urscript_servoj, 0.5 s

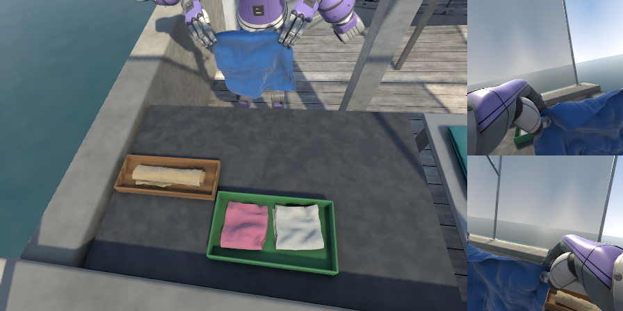R joints 130 62 -83 124 52 -47 84, 557 -100 1162, 40 53 -75, 88 0 47, 0, tips 15 46 121, 22 56 125, 4 56 124, -13 53 122. L joints 82 39 -18 124 49 -81 50, 557 131 1162, 41 -47 -78, -88 0 -47, 0, tips 15 -45 122, 21 -58 125, 4 -59 125, -12 -54 122. Torso joints 394. Base. Camera 1288 128 1647, -51 -16 -85, -14 98 -11
servoj([2.2690, 1.0839, -1.4548, 2.1643, 0.9020, -0.8124, 1.4676]) # right
rq_move(255) # right
set_thumb([0.015, 0.046, 0.121]) # right
set_index([0.022, 0.056, 0.125]) # right
set_middle([0.004, 0.056, 0.124]) # right
set_ring([-0.013, 0.053, 0.122]) # right
servoj([1.4390, 0.6846, -0.3155, 2.1574, 0.8477, -1.4144, 0.8741]) # left
rq_move(255) # left
set_thumb([0.015, -0.045, 0.122]) # left
set_index([0.021, -0.058, 0.125]) # left
set_middle([0.004, -0.059, 0.125]) # left
set_ring([-0.012, -0.054, 0.122]) # left
set_torso([0.394])
set_base([0.000, 0.000, 0.0000])

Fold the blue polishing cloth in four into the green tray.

servoj([2.2703, 1.0948, -1.4528, 2.1731, 0.9048, -0.8106, 1.4669]) # right
set_thumb([0.018, 0.061, 0.113]) # right
set_index([0.021, 0.044, 0.120]) # right
set_middle([0.004, 0.051, 0.122]) # right
set_ring([-0.013, 0.052, 0.122]) # right
servoj([1.4442, 0.6826, -0.3186, 2.1668, 0.8440, -1.4230, 0.8817]) # left
set_thumb([0.017, -0.062, 0.114]) # left
set_index([0.020, -0.046, 0.120]) # left
set_middle([0.004, -0.052, 0.122]) # left
set_base([-0.017, -0.015, 0.0017])
